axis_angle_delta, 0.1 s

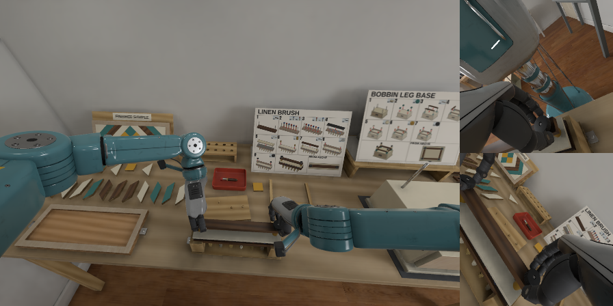R 387 -120 919, 0 -1 -100, 96 27 0, 29, tips 14 25 124, 21 69 126, 3 68 125. L 390 113 921, 0 1 -100, 95 30 1, 29, tips 18 -24 125, 22 -69 126, 4 -67 125. Base. Camera 133 4 1424, 74 4 -67, 5 -100 0

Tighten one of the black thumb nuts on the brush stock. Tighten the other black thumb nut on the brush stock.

right position: 0.0 -0.1 0.1; rotation: 0.03 0.00 1.00 17.5; gripper: 3.0; thumb: 0.0 -0.1 0.0; index: 0.0 0.1 0.0; middle: 0.0 0.1 0.0
left position: 0.0 0.1 -0.1; rotation: -0.03 0.00 1.00 17.5; gripper: 3.1; thumb: -0.2 0.0 0.0; index: -0.1 -0.1 0.0; middle: 0.0 -0.3 0.0
base: 0.0 0.0 0.0
